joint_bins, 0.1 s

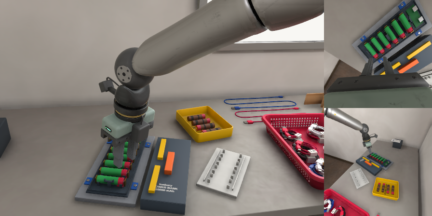R joints 19 43 -17 82 12 48 12, 583 -335 910, 11 -13 -99, -77 -64 0, 30. Torso joints 489. Camera 604 216 1301, -17 -89 -43, -98 17 3

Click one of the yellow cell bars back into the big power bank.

126 127 124 130 130 130 140 70 128
